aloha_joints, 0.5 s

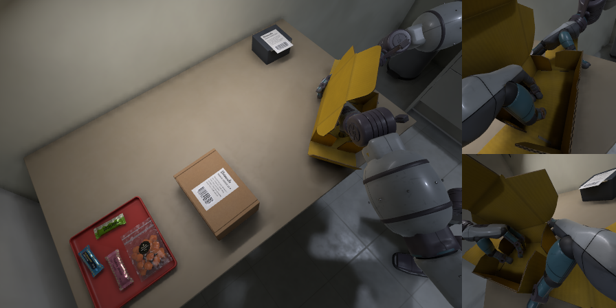R joints 49 58 -47 98 116 -24 7, 687 -200 31, -6 87 -49, 100 6 -1, 119, tips 12 -36 139, 35 162 131, 6 151 145. L joints 72 27 -61 95 61 -60 5, 698 -78 23, -13 -12 -98, -61 79 -2, 25, tips 22 -36 152, 30 -81 153, 6 -82 152. Torso joints 469. Base. Camera 867 478 776, 18 -42 -89, -95 -31 -4
[1.259, 0.472, -1.069, 1.659, 1.060, -1.041, 0.093, 0.21, 0.022, -0.036, 0.152, 0.030, -0.081, 0.153, 0.006, -0.082, 0.152, 0.862, 1.009, -0.826, 1.704, 2.029, -0.419, 0.122, 1.00, 0.012, -0.036, 0.139, 0.035, 0.162, 0.131, 0.006, 0.151, 0.145, 0.469, 0.000, 0.000, 0.000]

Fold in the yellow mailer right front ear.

[1.251, 0.469, -1.073, 1.639, 1.067, -1.038, 0.085, 0.20, 0.021, -0.037, 0.152, 0.030, -0.081, 0.153, 0.006, -0.082, 0.154, 0.868, 1.004, -0.831, 1.700, 2.022, -0.419, 0.125, 1.00, 0.010, -0.032, 0.141, 0.029, 0.157, 0.137, 0.006, 0.149, 0.149, 0.469, 0.000, 0.000, 0.000]
